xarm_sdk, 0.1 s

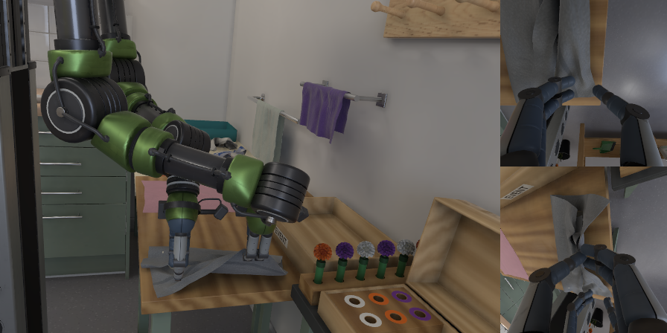R 402 -243 80, 3 39 -92, -7 -92 -39, 0, tips 0 -6 142, 12 4 144, -12 5 145. L 262 -242 49, 0 3 -100, -7 -100 -3, 26, tips 0 22 145, 12 -21 146, -12 -21 146. Camera 199 -919 455, 25 93 -28, 97 -23 10
right.set_servo_cartesian([402.2, -243.2, 79.5, -157.2, 0.1, -4.2])
right.set_gripper_position(0)
right.move_thumb(0.0, -5.8, 142.5)
right.move_index(11.5, 4.2, 144.3)
right.move_middle(-11.5, 5.1, 144.5)
left.set_servo_cartesian([261.6, -242.4, 48.9, -178.1, 0.1, -4.1])
left.set_gripper_position(174)
left.move_thumb(0.0, 22.1, 145.2)
left.move_index(11.5, -20.8, 146.4)
left.move_middle(-11.5, -21.0, 146.5)

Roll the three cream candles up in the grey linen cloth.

right.set_servo_cartesian([403.7, -238.8, 83.7, -157.7, -0.1, -4.2])
right.move_thumb(0.0, 3.6, 137.8)
right.move_index(11.5, -3.1, 141.1)
right.move_middle(-11.5, -2.9, 141.2)
left.set_servo_cartesian([262.3, -246.4, 50.3, -178.1, 0.1, -4.1])
left.set_gripper_position(191)
left.move_thumb(0.0, 23.4, 145.2)
left.move_index(11.5, -22.0, 146.4)
left.move_middle(-11.5, -21.4, 146.4)
